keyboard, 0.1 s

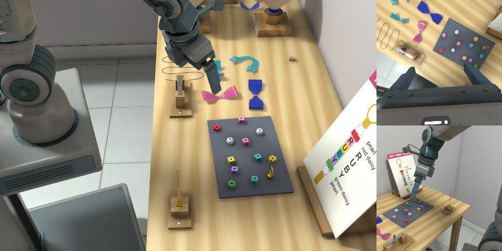R 10 589 756, 22 96 18, 61 1 -80, 110. Camera 798, -2 70 71, 100 2 0

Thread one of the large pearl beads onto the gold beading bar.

> d1 f2 x40
